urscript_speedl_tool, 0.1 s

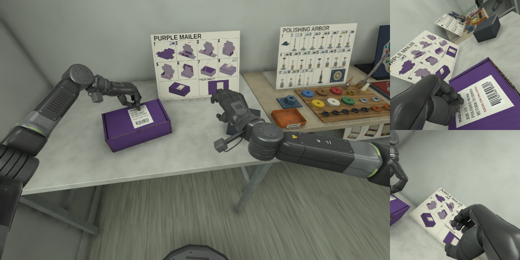R 74 378 439, -25 70 67, -27 -71 65, 36, tips 15 21 124, 21 73 125, 4 73 125, -12 73 122, -27 75 109. L -245 455 537, 14 98 10, -81 18 -56, 0, tips 14 -50 117, 26 -50 126, 3 -46 123, -13 -51 122, -28 -53 110. Base. Head 3 44. Camera 545, 0 74 67, 100 0 0

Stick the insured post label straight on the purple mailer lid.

speedl(in_tool([-0.197, -0.110, -0.091, 0.54, -0.13, 0.10]), a=5) # right
rq_move(158) # right
set_thumb([0.000, 0.000, 0.000]) # right
set_index([0.000, 0.000, 0.000]) # right
set_middle([0.000, 0.000, 0.000]) # right
set_ring([0.000, 0.000, 0.000]) # right
set_little([0.000, 0.000, 0.000]) # right
speedl(in_tool([0.000, 0.000, 0.000, 0.00, 0.00, 0.00]), a=5) # left
rq_move(255) # left
set_thumb([0.000, 0.000, 0.000]) # left
set_index([0.000, 0.000, 0.000]) # left
set_middle([0.000, 0.000, 0.000]) # left
set_ring([0.000, 0.000, 0.000]) # left
set_little([0.000, 0.000, 0.000]) # left
set_base([0.000, 0.000, 0.00])
set_head([0.00, 0.00])
